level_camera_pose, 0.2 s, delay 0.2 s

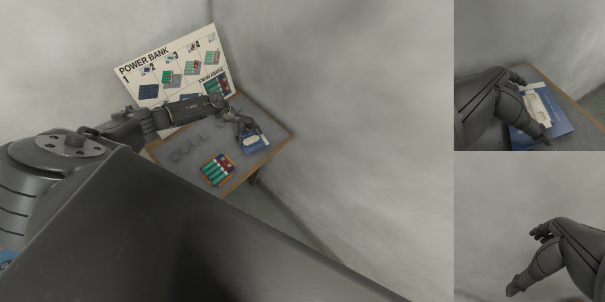R 248 29 304, -42 27 87, 91 13 40, 81, tips 13 -10 103, 18 89 104, 3 90 105, -11 90 102, -24 88 86. L 96 630 384, 32 71 -63, -89 0 -45, 61, tips 13 11 103, 13 -89 104, 5 -37 62, -8 -34 55, -18 -33 50. Base. Head 28 63. Camera 666, 0 89 45, 100 0 0
R562507326458527587591513540081t500500500i500500500m500500500r500500500l500500500 L524657346532571437411500455061t500500500i500500500m500500500r500500500l500500500 B500500500 E500500

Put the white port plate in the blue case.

L524660346532571437411500455060t500500499i500501500r500499499l501500499
